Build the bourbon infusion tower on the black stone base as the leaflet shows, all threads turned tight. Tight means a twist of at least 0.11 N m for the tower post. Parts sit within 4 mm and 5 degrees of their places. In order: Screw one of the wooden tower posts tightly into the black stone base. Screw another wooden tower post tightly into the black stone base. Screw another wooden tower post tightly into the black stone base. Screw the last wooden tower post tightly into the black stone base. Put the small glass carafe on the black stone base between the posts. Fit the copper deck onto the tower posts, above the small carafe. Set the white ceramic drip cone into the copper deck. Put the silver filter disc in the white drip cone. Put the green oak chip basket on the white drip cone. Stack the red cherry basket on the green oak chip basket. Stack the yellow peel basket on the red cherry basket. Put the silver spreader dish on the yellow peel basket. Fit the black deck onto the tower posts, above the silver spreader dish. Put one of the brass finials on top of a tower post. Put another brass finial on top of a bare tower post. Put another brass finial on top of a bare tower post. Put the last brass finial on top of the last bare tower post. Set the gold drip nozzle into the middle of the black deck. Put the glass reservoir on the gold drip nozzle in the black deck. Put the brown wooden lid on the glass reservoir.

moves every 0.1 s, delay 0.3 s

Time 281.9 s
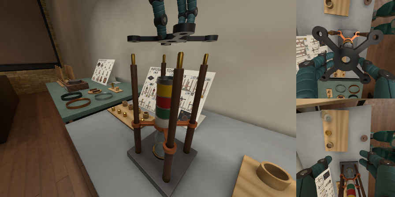C523 R564502265500600500428500430068t500457645i512542647m488542646e599446200 L509488316501600502429502429057t500539645i512465646m488464646e436436329 E543523

hold
hold
L499500498
L498501496
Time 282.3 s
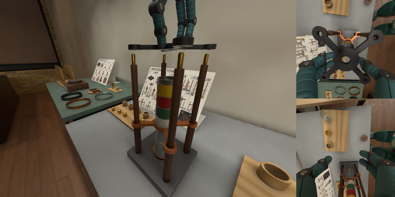C523 R564502265500600500428500430068t500457645i512542647m488542646e599446200 L509491316501600501430502429057t500539645i512465646m488464646e436437330 E543523

L498502495
L498502496499499501500
L499503498
L500504499
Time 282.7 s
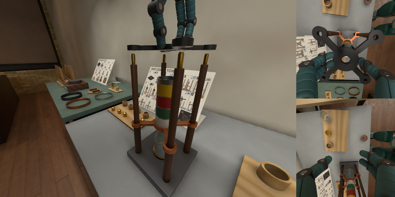C523 R564502265500600500428500430068t500457645i512542647m488542646e599446200 L508492315501600501430502429057t500539645i512465646m488464646e436437330 E543523

L500505500
L499505500
L499505500
L500505500
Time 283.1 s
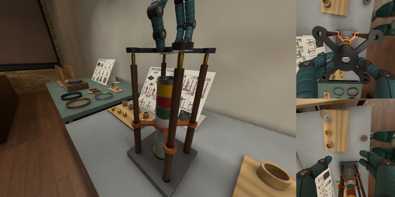C523 R564502265500600500428500430068t500457645i512542647m488542646e599446200 L508493314500600500430500428057t500539645i512465646m488464646e436438330 E543523

L500505500
L500505500
L500505500
L500505500
